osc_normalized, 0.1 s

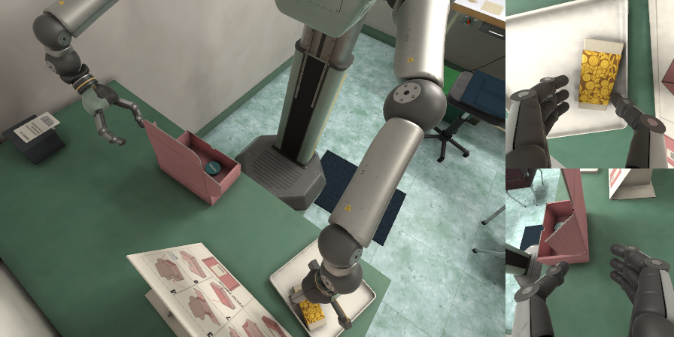R 656 -211 944, -7 73 -68, 100 4 -5, 61, tips 0 -40 145, 23 38 146, 0 38 146, -23 39 146. L 650 447 812, 1 -1 -100, 87 -49 1, 62, tips 0 41 145, 23 -39 147, 0 -39 147, -23 -39 147. Base. Camera 867 364 1577, -46 -30 -84, -63 78 7

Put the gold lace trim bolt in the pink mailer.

[0.000, 0.000, 0.000, 0.000, 0.000, 0.000, 0.04, 0.000, 0.000, 0.000, 0.000, 0.000, 0.000, 0.000, 0.000, 0.000, 0.000, 0.000, 0.000, -0.002, -0.001, -0.003, 0.000, 0.000, 0.000, 0.01, 0.000, 0.000, 0.000, 0.000, 0.000, 0.000, 0.000, 0.000, 0.000, 0.000, 0.000, 0.000, 0.000, 0.000, 0.000]
